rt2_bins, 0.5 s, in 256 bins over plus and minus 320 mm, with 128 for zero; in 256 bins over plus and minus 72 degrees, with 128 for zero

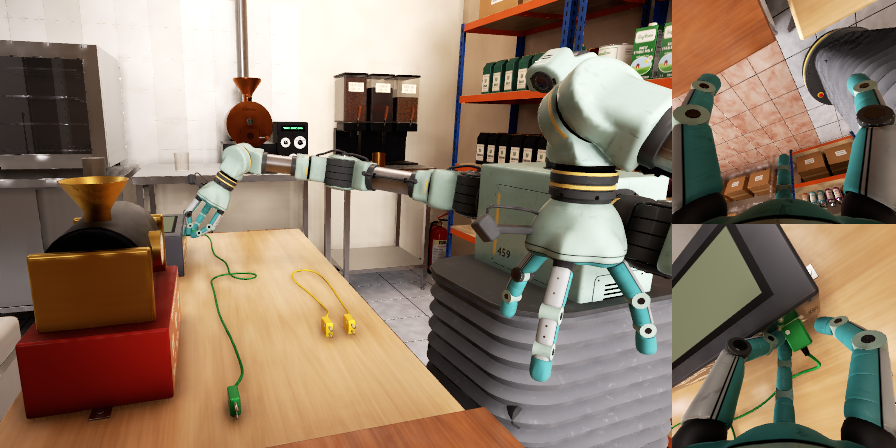R 652 -629 911, 57 -5 -82, -78 -37 -51, 24, tips 0 -7 146, 38 25 146, -6 4 147. L 332 306 986, 0 0 -100, 0 -100 0, 142, tips 0 82 147, 71 -41 147, -71 -41 147. Base. Camera 724 638 1209, -35 -91 -22, -93 36 1

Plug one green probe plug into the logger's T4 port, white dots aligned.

0 128 128 128 128 128 128 217 128 128 128 126 126 129 128 128 128 128 128 128 128 128 128 0 128 128 128 128 128 128 128 128 128 128 128 128
